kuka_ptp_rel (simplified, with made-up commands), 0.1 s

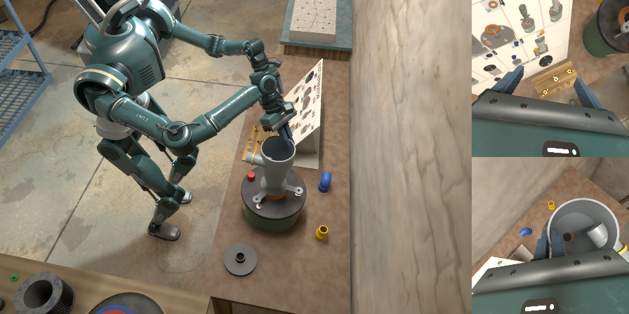R joints 85 25 -70 73 -135 98 73, 652 -213 361, 47 -33 -82, -56 -83 1, 6. L joints 47 27 -37 100 -132 88 6, 558 119 249, 42 -31 -85, -60 -80 0, 100. Torso joints 416. Base. Camera 639 -949 1198, -13 61 -78, 98 20 -1

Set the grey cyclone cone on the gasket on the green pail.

R: PTP_REL {A1 -0.03, A2 -0.60, A3 -0.13, A4 -0.97, A5 -0.11, A6 -0.22, A7 0.11}
R: GRIP(0.1)
L: PTP_REL {A1 -0.01, A2 0.00, A3 0.01, A4 -0.07, A5 0.02, A6 -0.04, A7 -0.05}
